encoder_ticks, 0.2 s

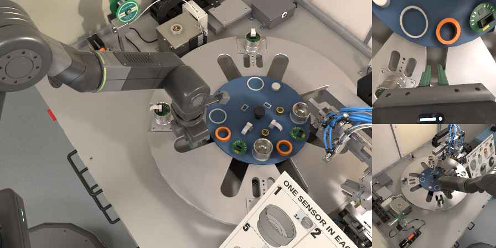R joints -14 52 73 0 54 6, 636 71 2, 1 0 -100, 14 -99 0, 15. Torso joints 493. Base. Camera 479 -371 877, 16 48 -86, 93 -36 -3
1893,2641,2883,2043,2661,2114,15,493,0,0,2048

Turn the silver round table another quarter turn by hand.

1848,2657,2847,2050,2689,2229,16,493,0,0,2048
